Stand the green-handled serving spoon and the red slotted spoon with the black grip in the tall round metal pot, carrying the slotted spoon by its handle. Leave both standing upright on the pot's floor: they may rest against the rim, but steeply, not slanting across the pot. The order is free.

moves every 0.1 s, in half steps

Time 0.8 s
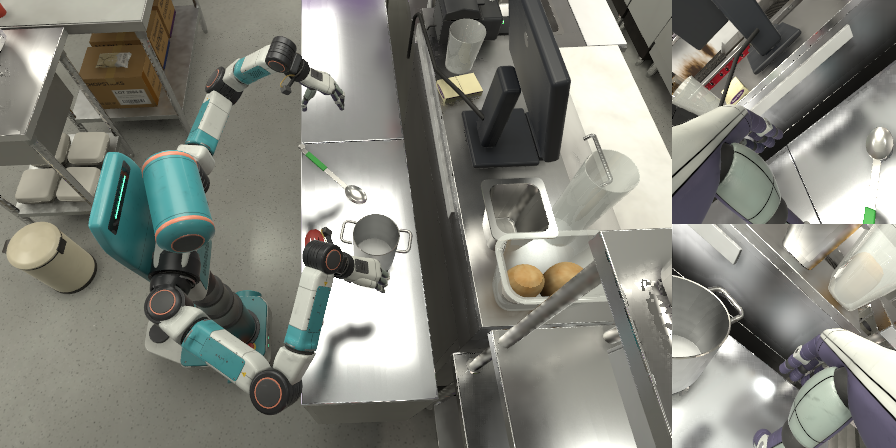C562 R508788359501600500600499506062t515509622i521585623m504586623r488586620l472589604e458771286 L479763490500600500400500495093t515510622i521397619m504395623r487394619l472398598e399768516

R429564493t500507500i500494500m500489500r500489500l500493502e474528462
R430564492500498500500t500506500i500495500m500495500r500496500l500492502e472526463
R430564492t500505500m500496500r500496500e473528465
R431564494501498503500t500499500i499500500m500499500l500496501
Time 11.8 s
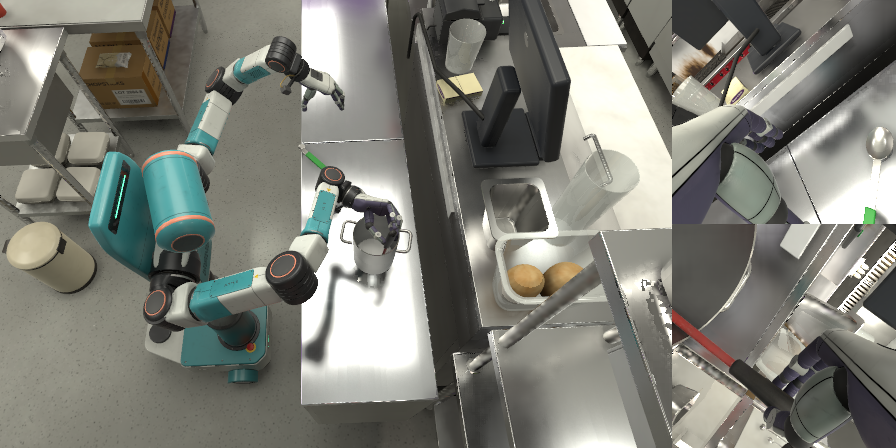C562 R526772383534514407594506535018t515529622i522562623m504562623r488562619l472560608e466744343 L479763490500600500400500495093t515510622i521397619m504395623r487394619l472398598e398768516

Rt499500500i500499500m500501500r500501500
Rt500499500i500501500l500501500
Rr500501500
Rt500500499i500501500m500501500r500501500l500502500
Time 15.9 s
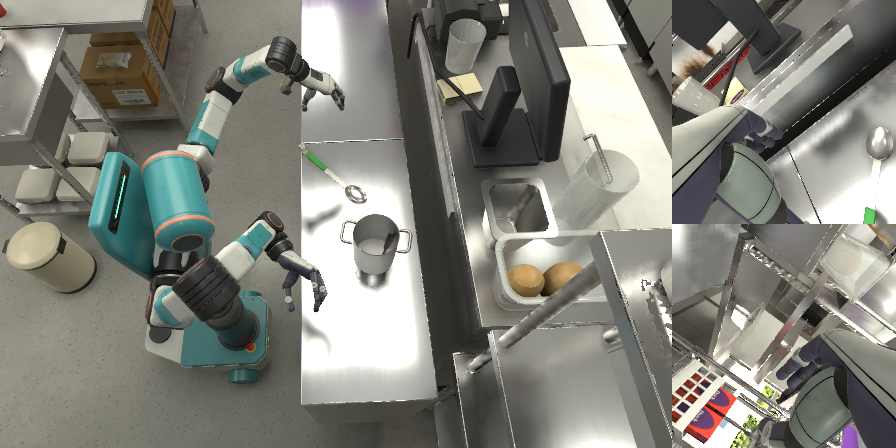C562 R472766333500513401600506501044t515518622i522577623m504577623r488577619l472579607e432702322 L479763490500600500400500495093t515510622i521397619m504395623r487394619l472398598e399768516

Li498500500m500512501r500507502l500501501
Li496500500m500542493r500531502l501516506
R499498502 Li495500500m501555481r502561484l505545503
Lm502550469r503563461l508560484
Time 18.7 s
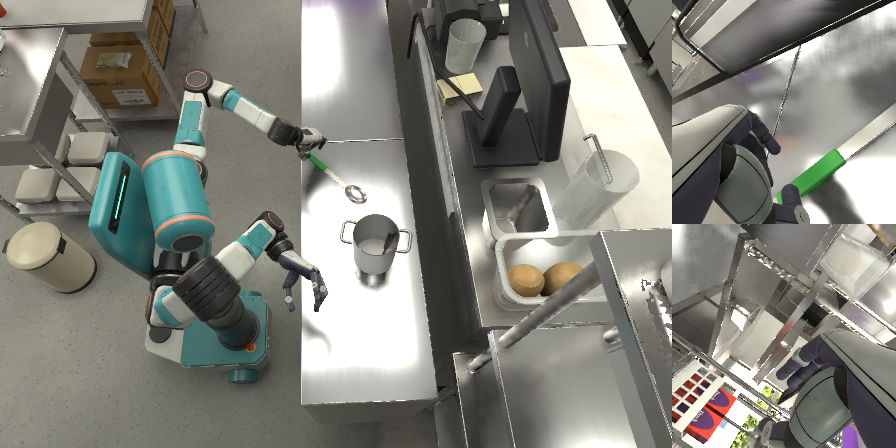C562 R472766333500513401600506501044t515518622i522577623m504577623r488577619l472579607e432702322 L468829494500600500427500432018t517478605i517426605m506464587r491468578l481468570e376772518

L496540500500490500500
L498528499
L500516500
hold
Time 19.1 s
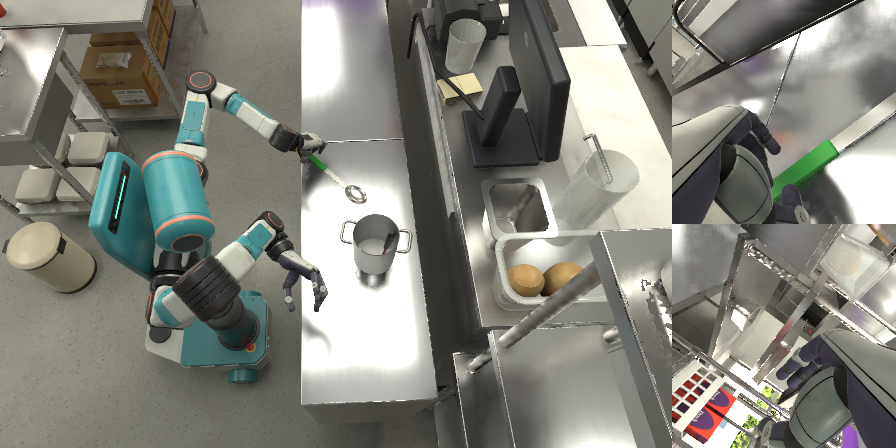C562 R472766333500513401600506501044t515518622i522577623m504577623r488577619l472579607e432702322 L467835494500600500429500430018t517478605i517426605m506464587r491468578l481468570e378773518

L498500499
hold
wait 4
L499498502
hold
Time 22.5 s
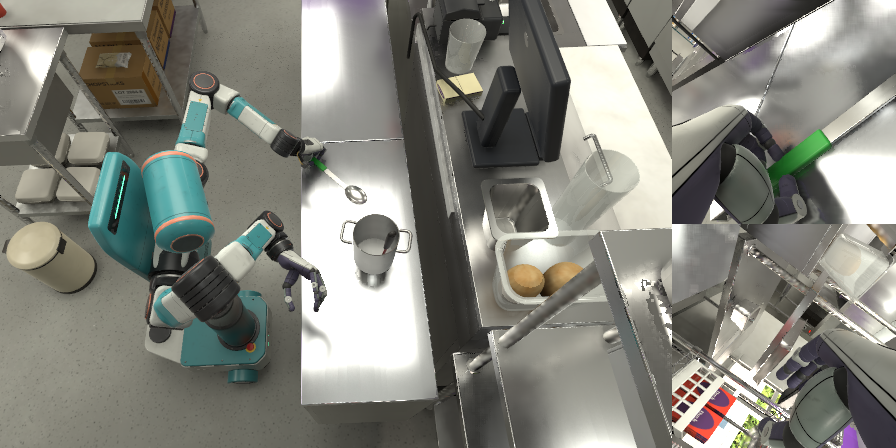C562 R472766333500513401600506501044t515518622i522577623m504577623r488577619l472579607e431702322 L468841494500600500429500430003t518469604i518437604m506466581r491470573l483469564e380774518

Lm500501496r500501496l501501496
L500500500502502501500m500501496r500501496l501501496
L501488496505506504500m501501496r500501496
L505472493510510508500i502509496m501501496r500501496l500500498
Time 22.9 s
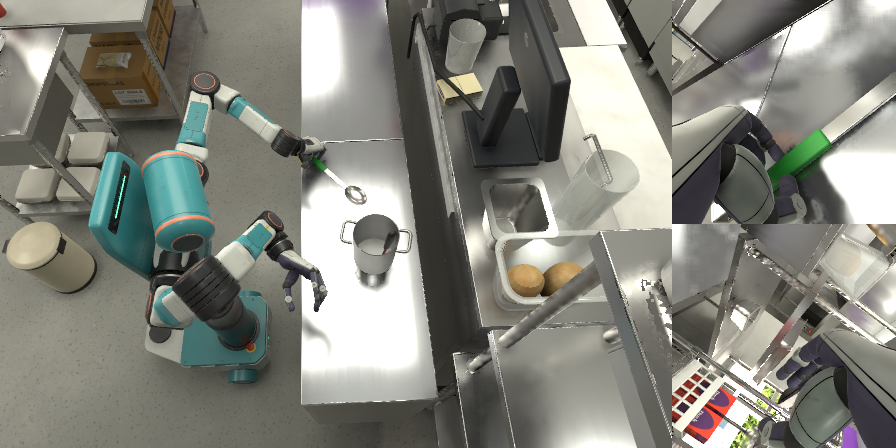C562 R472766334500513401600506501044t515518622i522577623m504577623r488577619l472579607e432702322 L468840494498600502427500432002t518469605i518437605m507468576r492471569l484470559e380774518

L509456484516516513500m500501496r500500496l500499498
R501500498 L513448473519522516500m500500496r500500496
L519446464521524517500
L522444461524522516500m500499498r500500497e566512496
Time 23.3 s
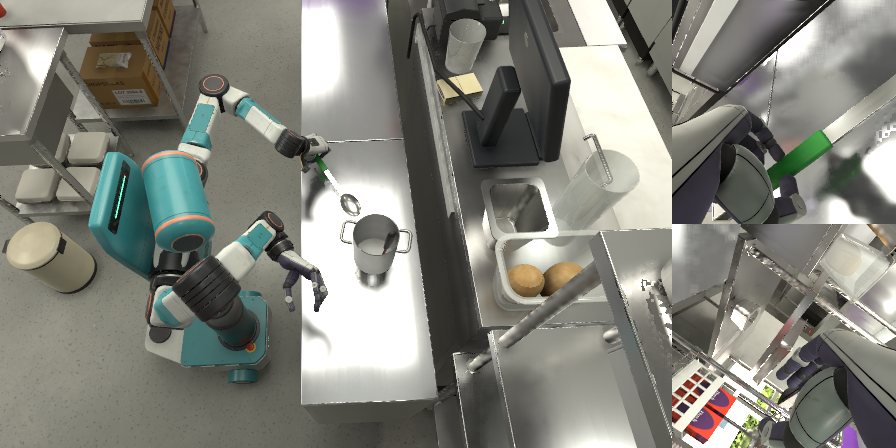C562 R472766333500513401600506501044t515518622i522577623m504577623r488577619l472579607e432702322 L471828489488597519417500445002t518469605i519437605m507468571r492471565l483469557e388777518

L521444459524522516500
L521444459523522513500
L521446459523522513500
L523446459525522512500
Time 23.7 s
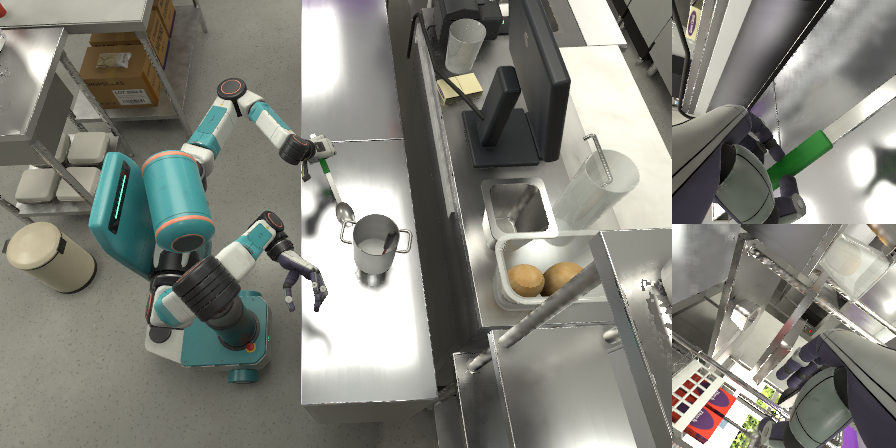C562 R472766333500513401600506501044t515518622i522577623m504577623r488577619l472579607e432702322 L475817481483592536409500458002t518469605i519437605m507467571r492471565l483469556e404778515

L523448458526522510500
L521448457526524510500
L519450458525524508500e561470472
L521452459526522506500e554440472
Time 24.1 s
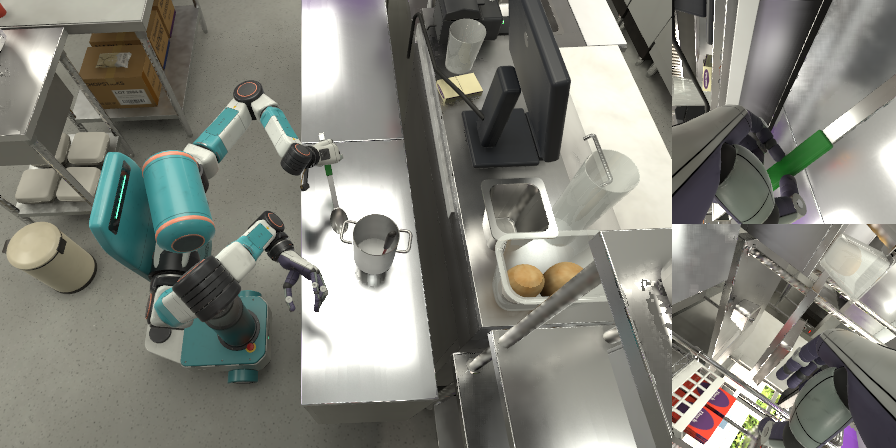C562 R472766333500513401600506501044t515518622i522577623m504577623r488577619l472579607e432703322 L480805472486580559403500477002t518469605i519437605m507467571r492471565l483469556e419776509

R498498499 L521452459526522506500e548426472
L519454458526522506500e541426467
L518456460526522504500e537434465
L520454461526524504500e534444464
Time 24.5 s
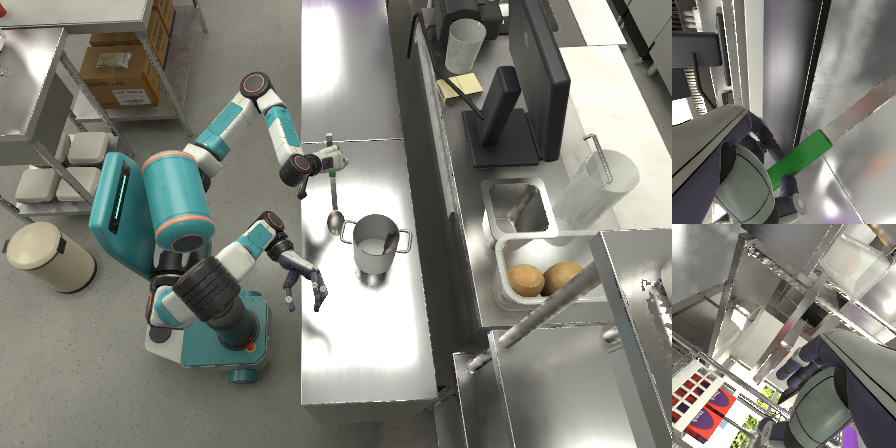C562 R472766333500513401600506501044t515518622i522577623m504577623r488577619l472579607e432703322 L485794463494565576400499493002t518469605i519437605m507467571r492471565l483469556e429760502

L519444458525524501500e527442464
L518432460524522499500e517428462
L516418465522518500500e500408461
L514408471520516499500e485400462
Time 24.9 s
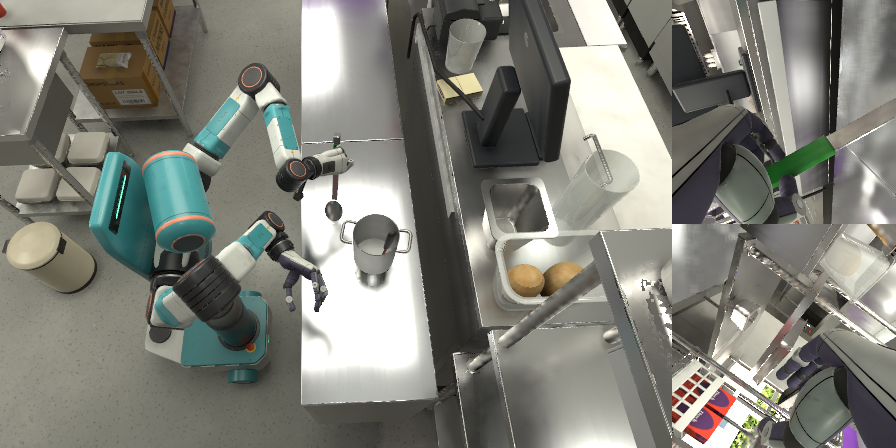C562 R472766333500513401600506501044t515518622i522577623m504577623r488577619l472579607e432702322 L490777456507550586400499509002t518469605i519437605m507467571r492471565l483469556e433744493

L513404473516514498500e472402461
L513402473513512499500e467408459
L518404471512512498500t501492495i501507497m500500499r500500498e474430462
L524408467512512496500e487452467
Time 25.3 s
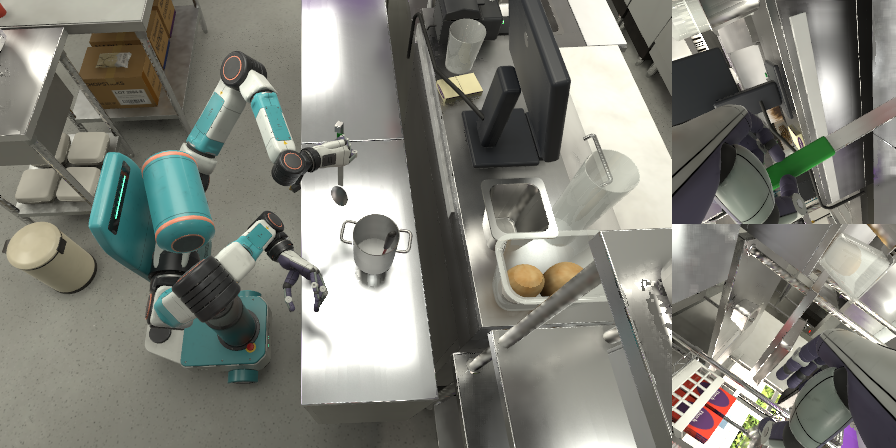C562 R472766333500513401600506501044t515518622i522577623m504577623r488577619l472579607e431702322 L493758450515542590401498517001t518469605i519438604m507467571r492471565l483469556e427724484

L527412464512512496500e499464465
L532414459512512496500e503466460
L538420453514512497500e508470454
L542428448514514497500e514474449
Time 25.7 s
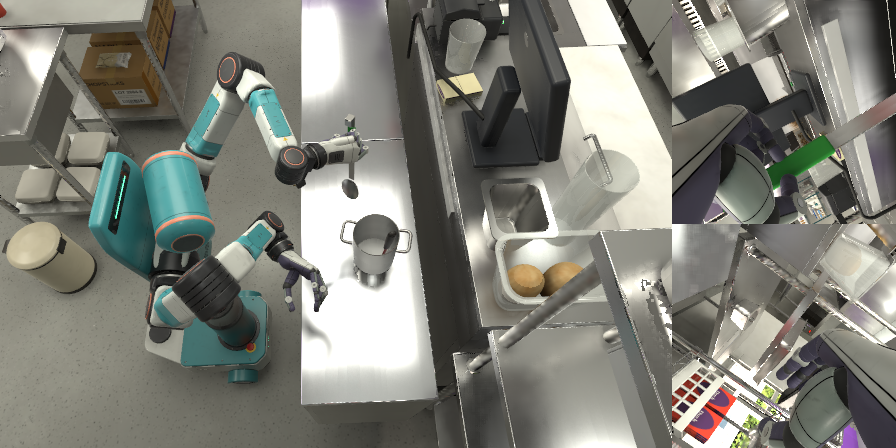C562 R472766333500513401600506501044t515518622i522577623m504577623r488577619l472579607e432702322 L502737440525531592404498527001t519469605i519438604m507467570r492471564l483469556e427716475

L549442442515514495500e520480445
L556458436517514494500e528484440
L562476430518516492500e533494438
R500500500 L563488428518518492500e539508445
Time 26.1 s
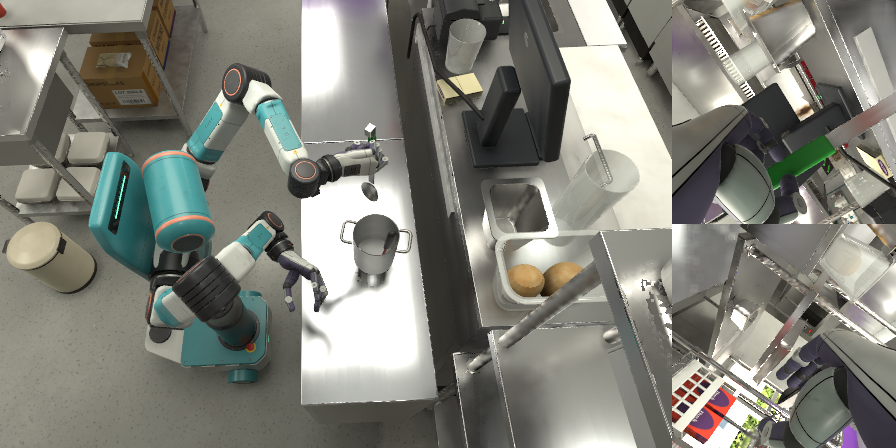C562 R472766333500513401600506501044t515518622i522577623m504577623r488577619l472579607e432702322 L516729425536518592407498537001t519469605i519438604m507467570r492471564l483469556e433713462

L556496436516516493500e540514454
L547500448513514494500e531510461
L536500458510512496500
L525500469509508495500
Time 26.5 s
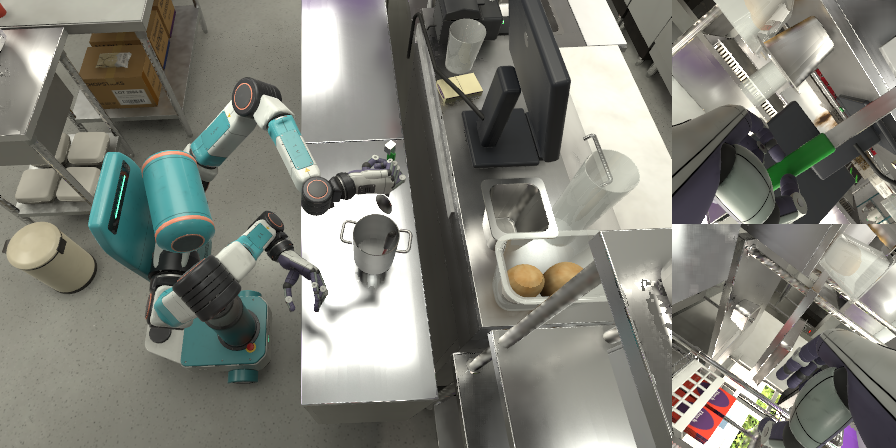C562 R472766333500513401600506501044t515518622i522577623m504577623r488577619l472579607e432702322 L526728414545508589411498545001t519469605i519438604m507467570r492471564l483469556e440715452

L513500484
hold
hold
L497498501
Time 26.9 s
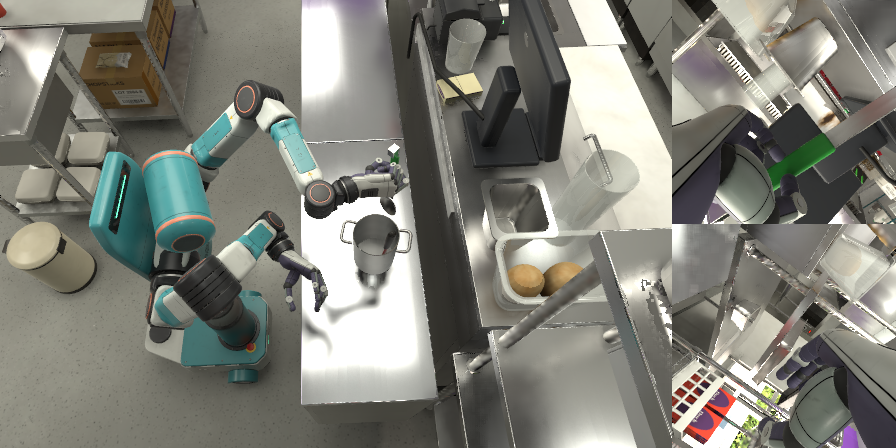C562 R472766333500513401600506501044t515518622i522577623m504577623r488577619l472579607e432702322 L527729412546506589411498546001t519469605i519438604m507467570r492471564l483469556e441716450

hold
hold
R502500501
L501498507500500500500t499492494i500506498
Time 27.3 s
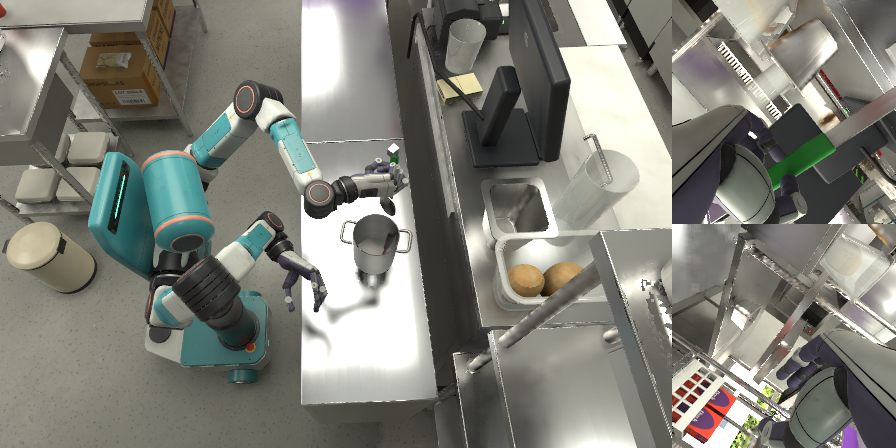C562 R472766333500513401600506501044t515518622i522577623m504577623r488577619l472579607e431702322 L527728412546506589411498546001t519469605i519438604m507467570r492471564l483469556e441716450

L499498504
R499498502
hold
R498500499
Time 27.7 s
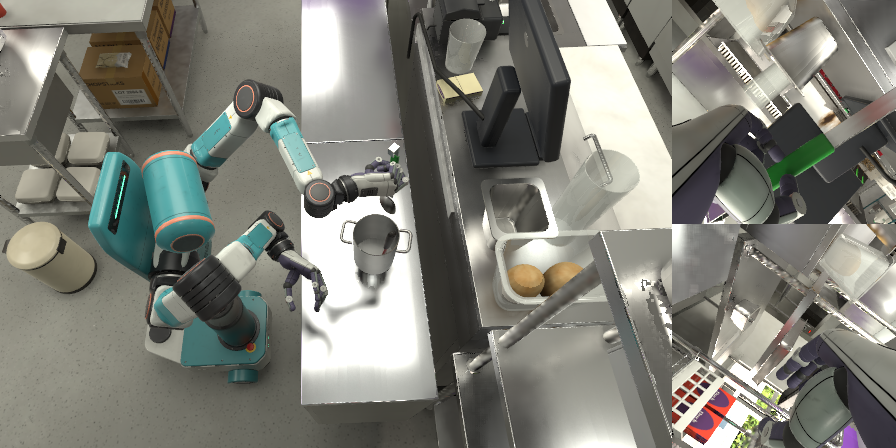C562 R472766334500513401600506501044t515518622i522577623m504577623r488577619l472579607e432702322 L527728413546506589411498546001t518469605i518437605m507467570r492471564l483469556e441716451

L499510497497498501500
L497528497495496502500
L494552493492492503500
L493572486488490504500e523520481
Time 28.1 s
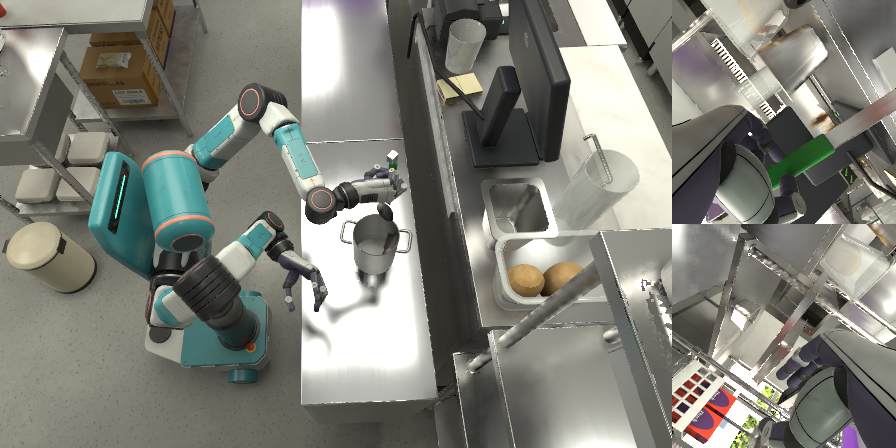C562 R472766333500513401600506501044t515518622i522577623m504577623r488577619l472579607e432702322 L526737412542511590409499542001t518469605i518437605m507467570r492471564l483469556e444718450

L496580494485488505500e523524485
L504580517487488506500e524532505
L509582527490492504500e524536516
R499498502 L508588523e523536513
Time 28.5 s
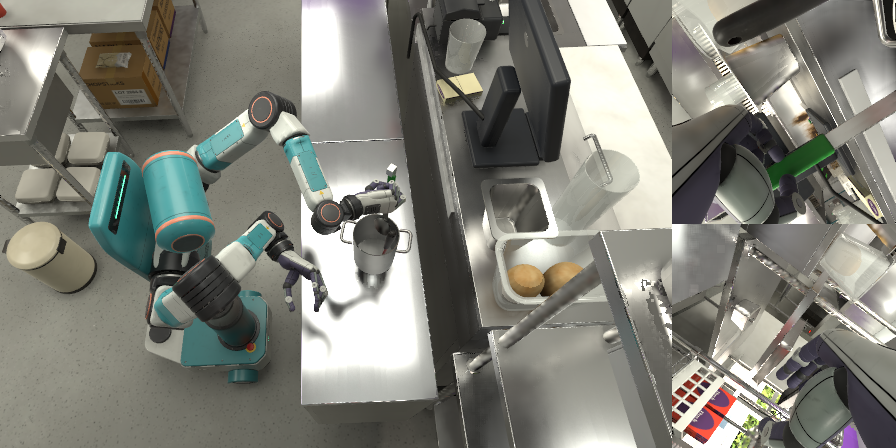C562 R472766334500513401600506501044t515518622i522577623m504577623r488577619l472579607e432702322 L527756415535521591407499536001t518469605i518437605m507467570r492471564l483469556e449725450

L504584510e521534506
L501572503e519530501
L501556503e516524498
L499540502
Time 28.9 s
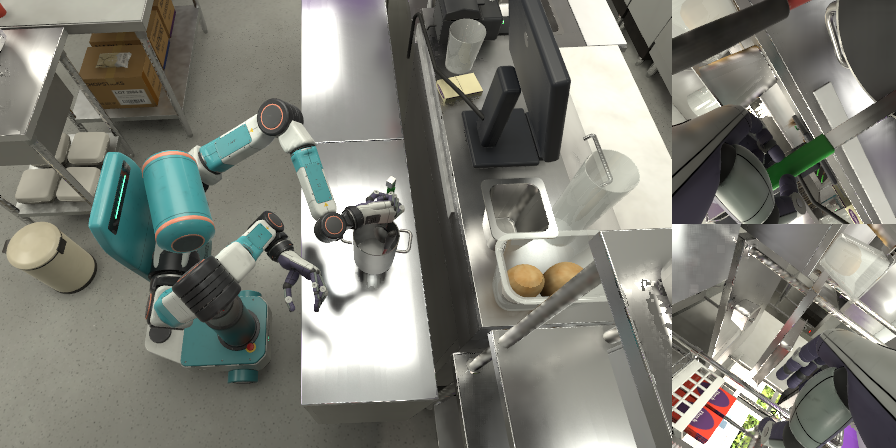C562 R472766333500513401600506501044t515518622i522577623m504577623r488577619l472579607e432702322 L528772416535521591407499536001t518469605i518437605m507467570r492471564l483469556e453732450

L498528499
L498518499
L498508499
hold
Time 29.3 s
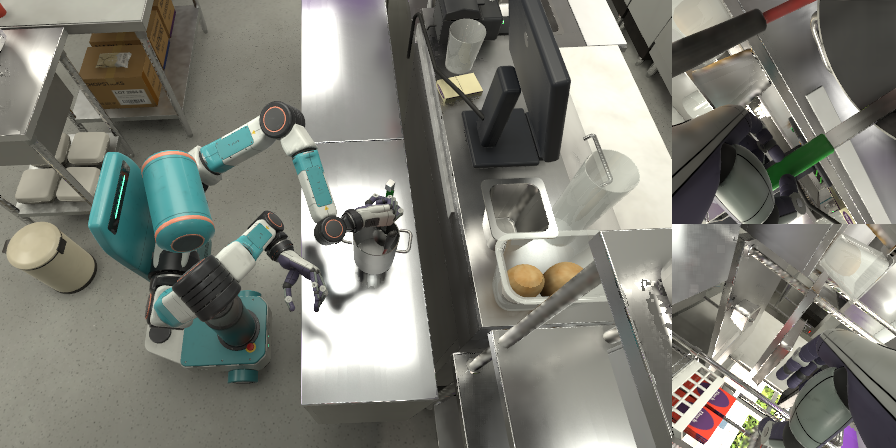C562 R472766334500513401600506501044t515518622i522577623m504577623r488577619l472579607e432702322 L527775416535521591407499536001t518468605i518437605m507467570r492471564l483469556e455734450

L500498500
hold
hold
hold
L498498499
